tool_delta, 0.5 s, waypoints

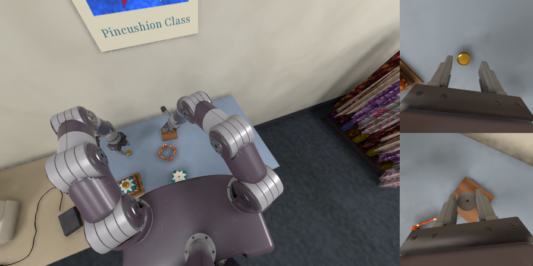R -204 795 519, -46 84 29, 53 0 85, 39. L -444 822 381, 0 100 1, 14 -1 99, 54. Base. Camera 879, 0 86 51, 100 0 0

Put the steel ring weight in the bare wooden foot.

R474500538501501500490 L500500500
